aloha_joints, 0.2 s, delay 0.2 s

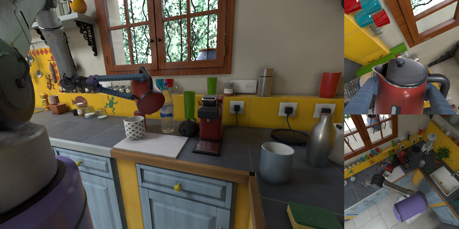R joints -42 53 97 112 -92 -88, 732 122 287, 37 -91 -16, -42 -32 85, 131. Torso joints 264. Camera -69 -372 404, 89 35 -29, 36 -93 -5
[-0.736, 0.916, 1.686, 1.955, -1.603, -1.533, 0.69, 0.264]

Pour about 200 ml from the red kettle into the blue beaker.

[-0.736, 1.008, 1.601, 1.967, -1.672, -1.652, 0.64, 0.264]
